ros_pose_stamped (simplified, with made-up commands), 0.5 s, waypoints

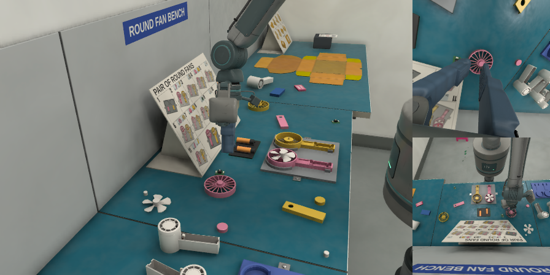R 571 203 114, -9 25 -97, -30 92 26, 23. Base. Camera 203 977 594, 43 -77 -46, -88 -48 -3
pose: {position: {x: 0.5707, y: 0.2035, z: 0.1144}, orientation: {x: 0.156, y: -0.979, z: -0.130, w: 0.026}}
gripper: {position: 0.0227}
base: {forward: 0.0000, left: 0.0000, turn_left: 0.000}

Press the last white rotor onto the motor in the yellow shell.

pose: {position: {x: 0.6815, y: 0.3585, z: 0.0774}, orientation: {x: -0.092, y: -0.987, z: -0.128, w: -0.016}}
base: {forward: 0.0000, left: 0.0002, turn_left: 0.000}
